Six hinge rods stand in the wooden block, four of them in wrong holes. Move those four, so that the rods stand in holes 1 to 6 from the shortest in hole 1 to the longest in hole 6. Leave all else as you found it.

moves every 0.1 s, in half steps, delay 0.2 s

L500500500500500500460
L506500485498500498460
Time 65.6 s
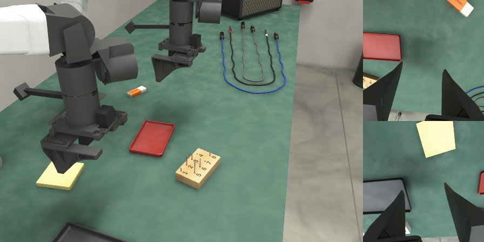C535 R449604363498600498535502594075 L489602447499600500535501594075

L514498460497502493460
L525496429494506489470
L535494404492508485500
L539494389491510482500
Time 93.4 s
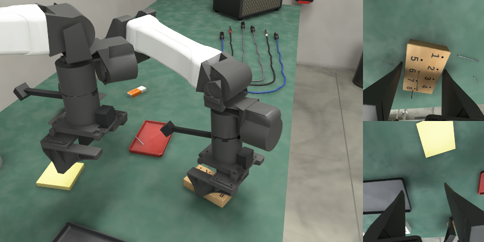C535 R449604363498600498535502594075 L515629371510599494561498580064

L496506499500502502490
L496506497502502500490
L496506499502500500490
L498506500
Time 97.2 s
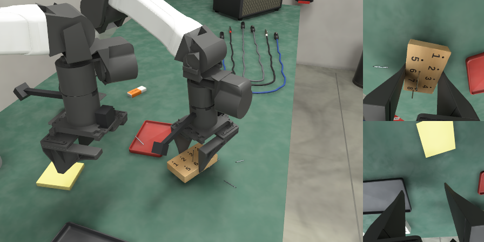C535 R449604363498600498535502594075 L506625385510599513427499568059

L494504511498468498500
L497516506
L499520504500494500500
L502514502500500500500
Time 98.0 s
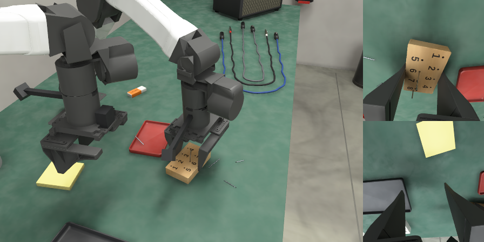C535 R449604363498600498535502594075 L505628388508599514415499553059

L498508502495500503500
L498510502493500505500
L498510502493500505500
hold
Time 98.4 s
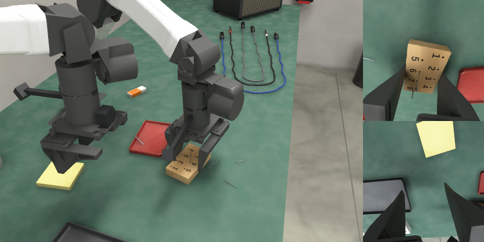C535 R449604363498600498535502594075 L505629388507599512415500553059

hold
hold
L500506502502500500516
hold
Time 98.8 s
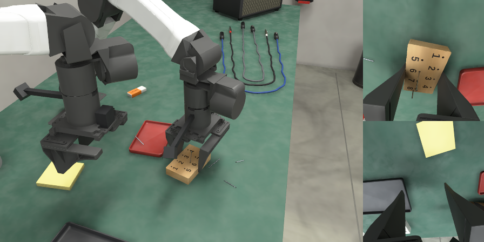C535 R449604363498600498535502594075 L505629387506599510415500553059

hold
hold
hold
hold
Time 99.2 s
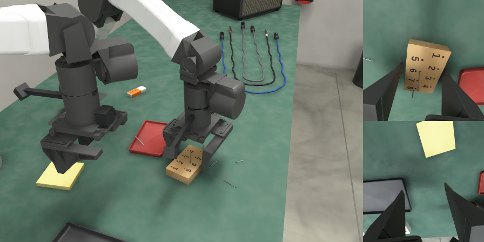C535 R449604363498600498535502594075 L505629387506599510415500553075

hold
L502482502500504498500
L506458503500510498500
L508434503498516498500
L513422508499520496500
L516420515499520496500
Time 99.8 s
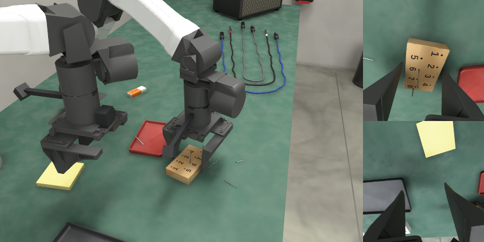C535 R449604363498600498535502594075 L505626388506599511417499556075

L517428521498520498500
L514450516500514498500
hold
hold
